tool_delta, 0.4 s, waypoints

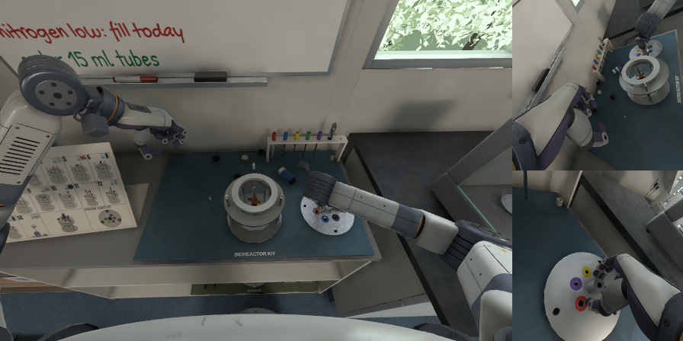R 255 615 346, 0 100 0, 92 0 39, 46, tips 15 16 124, 24 78 125, 6 77 125, -10 40 66, -22 39 60. L -217 339 346, 0 100 0, -76 0 -65, 17, tips 17 -24 106, 17 -69 107, 6 -44 74, -10 -40 66, -21 -39 60. Base. Head 0 50. Camera 1435, 0 77 64, 100 0 0

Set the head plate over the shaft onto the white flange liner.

R500500500500500500485t500508500i500493500m500491500r500500500l501500499 L500500500t500500500i499500500m500500500r500500500l500500500 B500500500
